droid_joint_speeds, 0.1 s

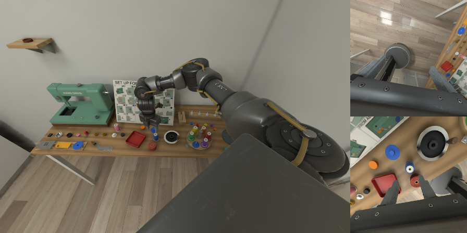R joints 83 27 -105 80 -71 -3 28, 568 -242 121, 0 0 -100, -90 -43 0, 48. L joints 151 40 -123 131 -69 40 -134, 382 281 480, 0 0 -100, 78 -62 0, 110. Torso joints 806. Base. Camera 114 -49 742, 53 -43 -73, -63 -78 0

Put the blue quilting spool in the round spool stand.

[-0.09, -0.03, -0.02, -0.15, 0.06, -0.01, 0.01, 0.56, -0.03, 0.00, -0.04, -0.06, -0.02, -0.02, -0.08, 0.00, -0.001, 0.000, 0.000, 0.00]
